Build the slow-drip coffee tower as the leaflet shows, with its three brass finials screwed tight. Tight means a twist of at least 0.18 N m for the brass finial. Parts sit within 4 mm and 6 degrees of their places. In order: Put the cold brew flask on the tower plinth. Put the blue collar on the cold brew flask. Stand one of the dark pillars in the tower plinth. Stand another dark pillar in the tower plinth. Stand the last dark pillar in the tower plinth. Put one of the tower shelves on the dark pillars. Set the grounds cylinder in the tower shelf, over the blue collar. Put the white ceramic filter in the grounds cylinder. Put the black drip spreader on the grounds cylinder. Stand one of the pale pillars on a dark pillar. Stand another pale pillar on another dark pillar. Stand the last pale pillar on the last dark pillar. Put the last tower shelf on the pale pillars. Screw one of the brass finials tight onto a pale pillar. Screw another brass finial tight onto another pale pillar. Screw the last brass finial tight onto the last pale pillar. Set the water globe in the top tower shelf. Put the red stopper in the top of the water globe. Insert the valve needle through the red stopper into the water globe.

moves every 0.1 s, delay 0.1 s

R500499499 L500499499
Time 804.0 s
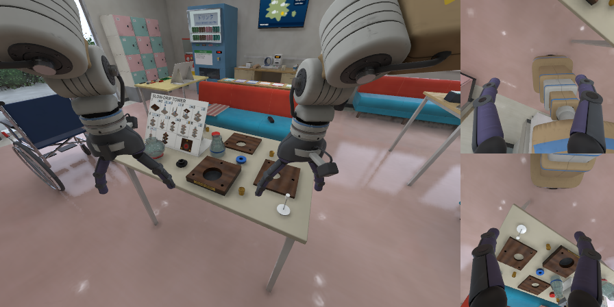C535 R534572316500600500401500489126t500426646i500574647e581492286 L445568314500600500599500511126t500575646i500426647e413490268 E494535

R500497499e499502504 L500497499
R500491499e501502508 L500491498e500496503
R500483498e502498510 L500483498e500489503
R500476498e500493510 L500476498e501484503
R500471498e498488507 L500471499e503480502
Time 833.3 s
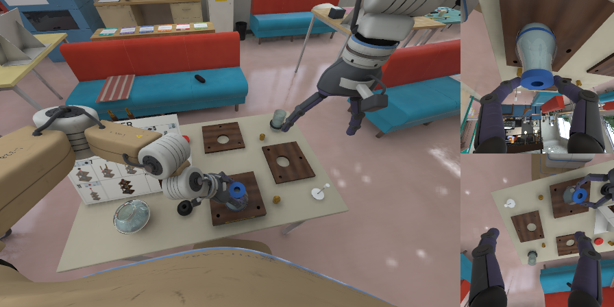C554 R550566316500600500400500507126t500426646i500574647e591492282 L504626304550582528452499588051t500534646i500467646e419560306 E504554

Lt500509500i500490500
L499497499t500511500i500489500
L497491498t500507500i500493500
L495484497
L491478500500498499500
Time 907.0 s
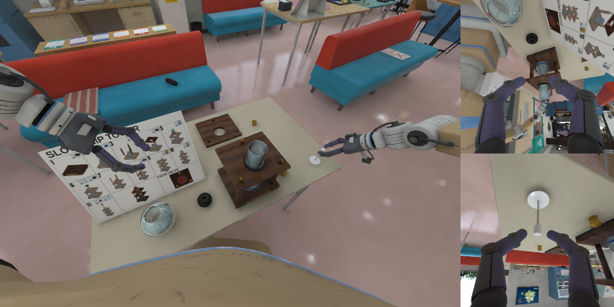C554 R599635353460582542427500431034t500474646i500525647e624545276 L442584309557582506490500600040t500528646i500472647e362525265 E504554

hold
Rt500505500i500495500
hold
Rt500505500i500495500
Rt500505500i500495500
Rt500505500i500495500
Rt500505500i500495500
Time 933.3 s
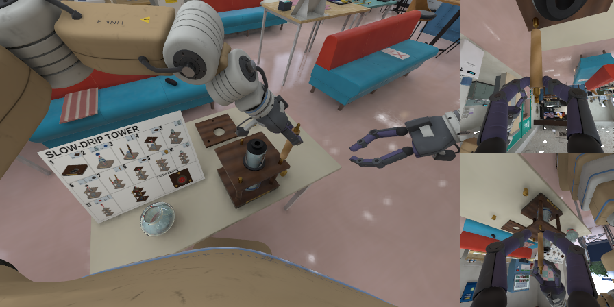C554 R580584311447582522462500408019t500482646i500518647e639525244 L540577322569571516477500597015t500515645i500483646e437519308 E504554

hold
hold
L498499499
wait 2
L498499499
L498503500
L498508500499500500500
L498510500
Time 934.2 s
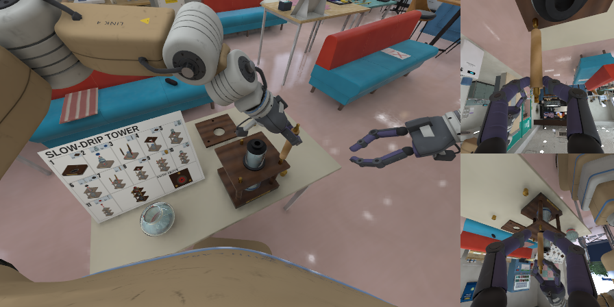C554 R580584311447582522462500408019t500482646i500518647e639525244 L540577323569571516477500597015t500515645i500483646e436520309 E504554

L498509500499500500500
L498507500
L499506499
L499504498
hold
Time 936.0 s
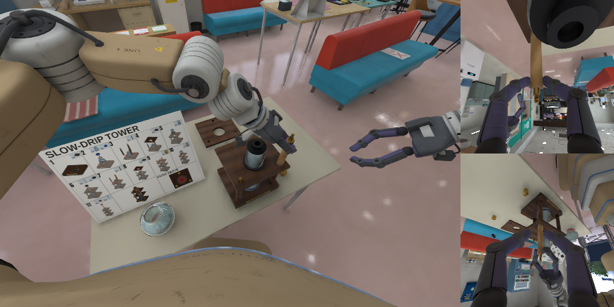C554 R580584311447582522462500408019t500482646i500518647e639525244 L540586323569571515477501597017t500516646i500482646e437526310 E504554

L495491498t500511499i500490500
L493484497t500516500i500485500
L491480497501500500500t500512500i500490500
L492479497i500495500e495483497
L491480497e495484497
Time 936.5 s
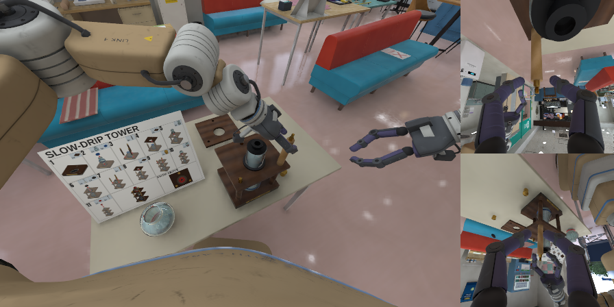C554 R580584311447582522462500408019t500482646i500518647e639525244 L537581322569571516477501597046t500531646i500469646e434523309 E504554

L490480497
L482481499500499501500
L471484502500497501500
L455489505500496502500
L443493508500494502500
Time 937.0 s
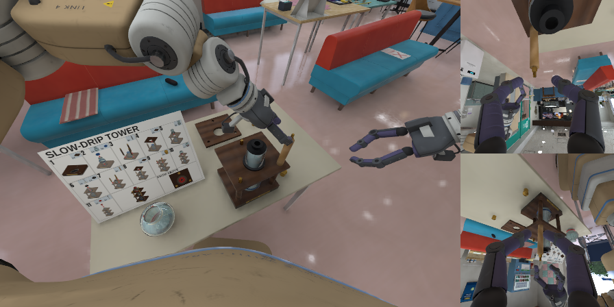C554 R580584311447582522462500408019t500482646i500518647e638525244 L529573322568571517475500597048t500532646i500468646e427516308 E504554

L435496510499493502500
L431499511499493502500e444499484
L430501512499493503500
L431502512499492503500
L430503512498492503500
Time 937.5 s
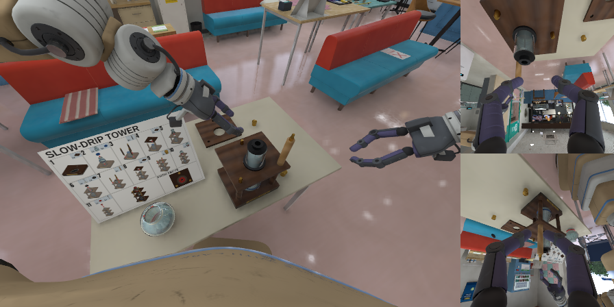C554 R580584311447582522462500408019t500482646i500518647e639525244 L498571328563574525464500593048t500533646i500468646e400515301 E504554

L429503513498493503500
L429503514499493502500
L430504513499493502500e462508465
L430505513499494503500
L432504514499494503500
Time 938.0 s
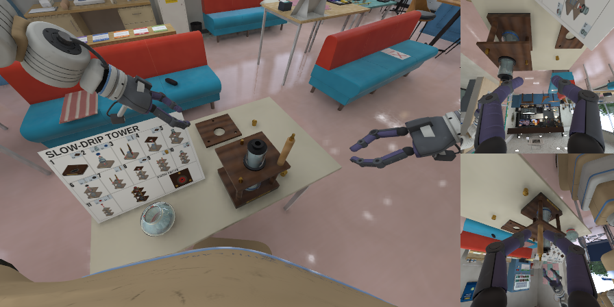C554 R581584311447582522462500408019t500482646i500518647e639525244 L462573335557576531452500587048t500533646i500468646e375520285 E504554

L432505514499494502500
L430505515499494502500
L432506514499494502500
L433506514499494502500
L433508514499495502500
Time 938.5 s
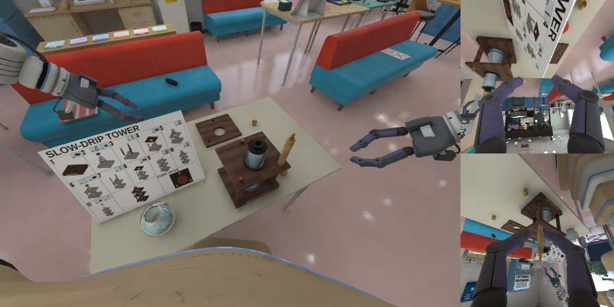C554 R581583311447582522462500408019t500482646i500518647e639525244 L427576343551578535443500582048t500533646i500468646e364526270 E504554

L432510513499495503500
L433514511499495503500e501498501
L434519508499495502500
L436525505499495502500
L439532501499495503500
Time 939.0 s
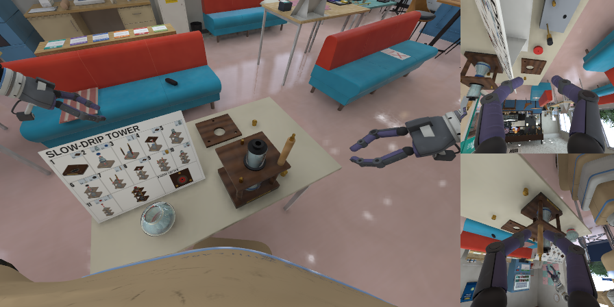C554 R581583311447582522462500408019t500482646i500518647e639525244 L392583349547580538437501577048t500533646i500468646e363527268 E504554

L446535497499496503500
L454537494499497503500
L469533494500497502500
L483528496
L494520499
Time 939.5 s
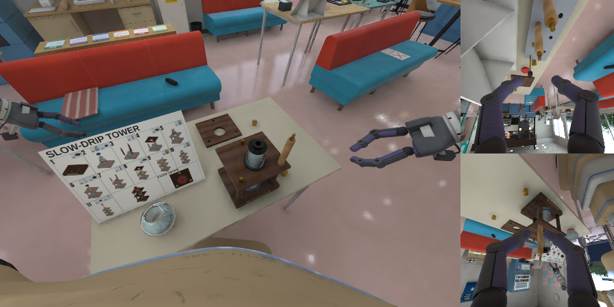C554 R581583311447582522462500408019t500482646i500518647e640525244 L367601348543582539432501573048t500533646i500468646e365532273 E504554

L500514501
L503506501
hold
hold
hold
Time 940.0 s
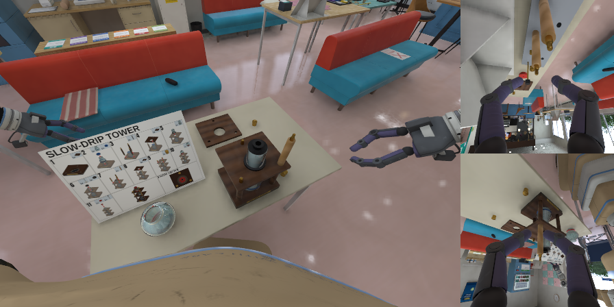C554 R581583311447582522462500408019t500482646i500518647e640525244 L365608348542582539431500573048t500533646i500468646e365535273 E504554

hold
hold
L502499499
hold
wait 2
L504508501t500496500i500505500
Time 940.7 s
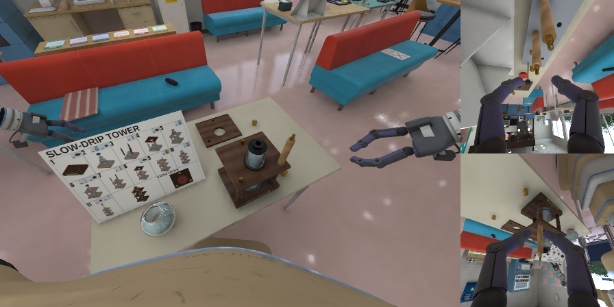C554 R581583311447582522462500408019t500482646i500518647e640525244 L366608348542582540431500573048t500533646i500468646e365535273 E504554

L507519504
L508526505t500496500
L507526505t500496500i500504500
L506522504t500496500i500504500
L505517502t500496500i500504500
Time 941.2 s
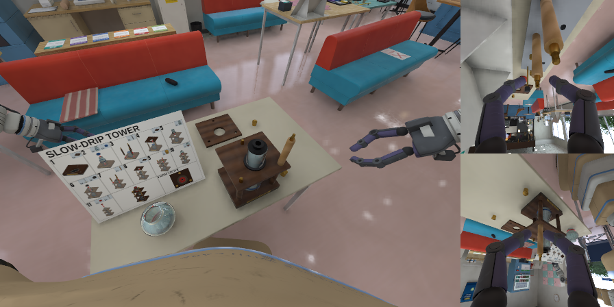C554 R581583311447582522462500408019t500482646i500518647e640525244 L368618351542582539432500573038t500528646i500473646e367540276 E504554

L503509500t500496500i500504500
Lt500496500i500504500
Lt500496500i500504500
Lt500496500i500504500
Lt500496500i500504500
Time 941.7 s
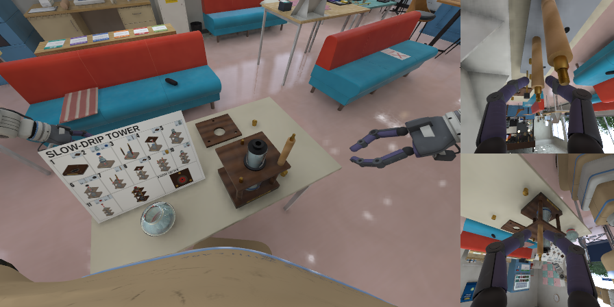C554 R581583311447582522462500408019t500482646i500518647e640525244 L370623352542582539431500573026t500521646i500479646e368543277 E504554

Lt500496500i500504500
Lt500496500i500504500
Lt500497499i500506498
Lt500489495i500519492
Lt500481491i500529485
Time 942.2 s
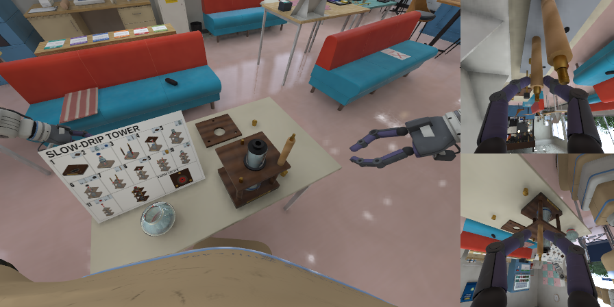C554 R581583311447582522462500408019t500482646i500518647e640525244 L370623352542582540431500573019t500517646i500482647e368543277 E504554

Lt500479490i500530484
Li500531484
hold
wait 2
L500490499
L500482499
